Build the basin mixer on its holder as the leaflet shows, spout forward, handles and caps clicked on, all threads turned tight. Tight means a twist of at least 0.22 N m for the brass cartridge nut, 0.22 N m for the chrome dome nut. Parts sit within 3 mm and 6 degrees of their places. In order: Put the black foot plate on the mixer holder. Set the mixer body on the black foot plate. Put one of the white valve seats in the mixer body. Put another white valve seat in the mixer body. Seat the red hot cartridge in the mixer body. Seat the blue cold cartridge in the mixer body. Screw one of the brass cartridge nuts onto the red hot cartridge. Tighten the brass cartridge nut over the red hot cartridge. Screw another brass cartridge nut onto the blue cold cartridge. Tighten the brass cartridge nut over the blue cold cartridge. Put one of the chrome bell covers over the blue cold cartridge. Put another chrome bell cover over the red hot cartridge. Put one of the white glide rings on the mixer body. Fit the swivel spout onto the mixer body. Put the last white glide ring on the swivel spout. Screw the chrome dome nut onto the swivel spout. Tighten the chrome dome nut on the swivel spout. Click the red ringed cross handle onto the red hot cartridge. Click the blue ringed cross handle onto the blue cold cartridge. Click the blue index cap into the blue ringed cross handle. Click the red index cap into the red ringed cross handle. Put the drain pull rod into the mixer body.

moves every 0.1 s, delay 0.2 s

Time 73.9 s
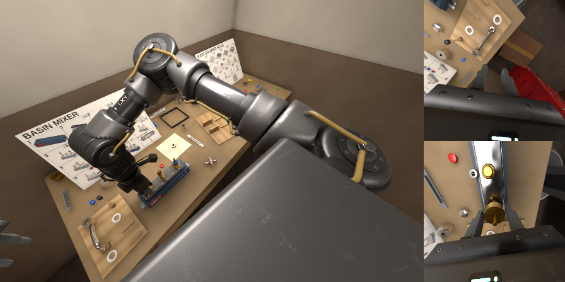C553 R435640296500600500589500454047e472540334 L387607247500600500476500403031e361515197

R500499500500436500500
R500500500500436500500e497485491
R500500500500437500500
R500500500500436500500e499496497
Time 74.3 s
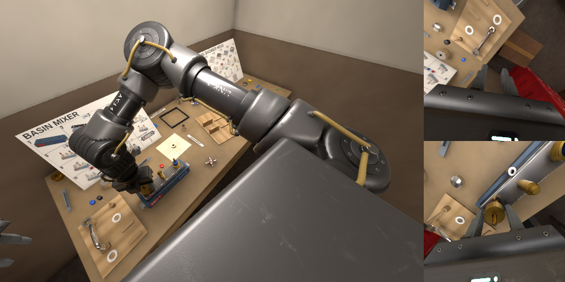C553 R435640296500600500591500541047e471535331 L387607247500600500476500403031e361515197

R500500500500437500500
R500500501499436500500e501502502
R501499501500436500500
R501500500500436500500e501501502
